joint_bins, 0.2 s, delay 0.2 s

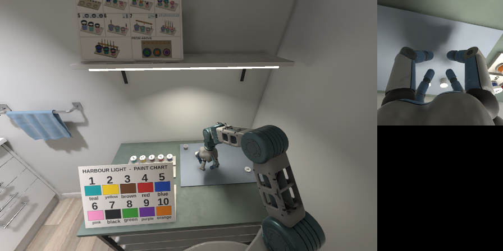R joints 55 -79 34 94 1 49 -33, 557 43 882, 6 2 -100, 54 84 5, 49, tips 0 -34 157, 35 0 157, 0 34 157, -34 0 157. Torso joints 578. Base. Camera 28 162 1566, 81 -1 -59, -2 -100 0

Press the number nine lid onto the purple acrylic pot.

143 135 131 124 127 133 114 79 128 128 128 128 128 128 128 128 128 128 128 128 127 128 128 128
